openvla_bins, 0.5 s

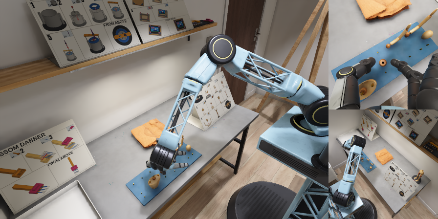R -14 282 989, -3 37 93, 99 -13 9, 41, tips 0 -34 176, 30 125 157, 0 31 178, -30 125 157. Base. Camera 880, -6 -82 -57

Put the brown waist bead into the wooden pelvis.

128 131 130 128 128 128 68 128 128 128 128 128 128 128 128 128 128 128 128 128 128 128
